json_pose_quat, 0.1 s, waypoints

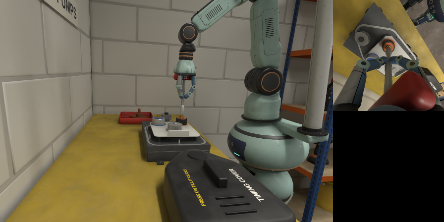R 329 -37 1064, 0 0 -100, -31 95 0, 6, tips 0 -11 145, 9 5 145, -10 6 146. Base. Camera 547 748 1161, -18 -96 -21, -98 17 5
{"arm": {"position": [0.329, -0.037, 1.064], "rotation": [0.000, -0.159, 0.987, -0.001], "gripper": 0.006, "thumb": [0.000, -0.011, 0.145], "index": [0.009, 0.005, 0.145], "middle": [-0.010, 0.006, 0.146]}, "base": [0.000, 0.000, 0.000]}

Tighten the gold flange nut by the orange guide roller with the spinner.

{"arm": {"position": [0.329, -0.037, 1.065], "rotation": [-0.002, -0.153, 0.988, -0.002], "gripper": 0.005, "thumb": [0.000, 0.005, 0.136], "index": [-0.011, -0.006, 0.131], "middle": [0.010, -0.006, 0.131]}}
